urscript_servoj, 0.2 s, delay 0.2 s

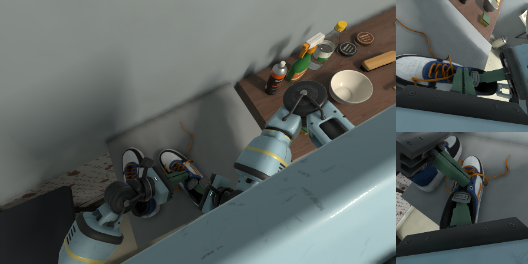R joints 99 23 -104 136 -157 83 90, 382 2 91, 60 34 -72, 49 -87 0, 0. L joints 92 39 -84 105 -71 49 -23, 439 17 106, -14 -75 -64, -93 -12 35, 2. Torso joints 441. Base. Camera 307 -37 744, 33 -11 -94, -59 -80 -11
servoj([1.7312, 0.4096, -1.8181, 2.3697, -2.7328, 1.4564, 1.5661]) # right
rq_move(255) # right
servoj([1.6130, 0.6871, -1.4726, 1.8292, -1.2330, 0.8513, -0.4075]) # left
rq_move(249) # left
set_torso([0.441])
set_base([0.000, 0.000, 0.0000])

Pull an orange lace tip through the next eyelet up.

servoj([1.7106, 0.4078, -1.8348, 2.3693, -2.7657, 1.4608, 1.5722]) # right
servoj([1.5493, 0.7141, -1.4223, 1.8305, -1.1765, 0.8145, -0.5087]) # left
rq_move(255) # left
